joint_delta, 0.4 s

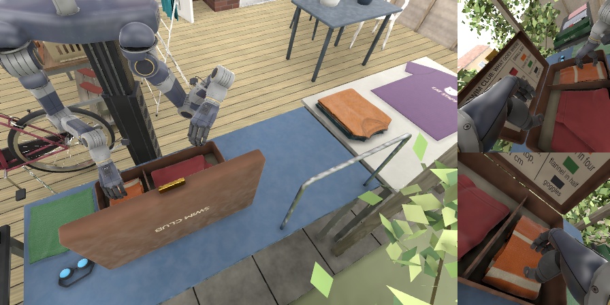R joints -25 0 -24 100 -17 -64 32, 360 63 884, 2 6 -100, 93 36 4, 43, tips 15 18 124, 21 76 126, 4 76 125, -13 76 121, -28 78 109. L joints 103 31 -34 114 85 -114 -47, 287 396 1112, 22 -13 -97, -83 49 -26, 42, tips 15 -18 124, 21 -75 125, 4 -76 125, -13 -76 122, -27 -78 109. Torso joints 694. Base. Camera 897 463 1806, -61 5 -79, 5 100 2

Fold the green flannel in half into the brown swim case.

R499522499552520429480501t500501500i500500500m500500500r500500500l500500500 L500500500500500500500501t500501500i500500500l500500500 B500500500
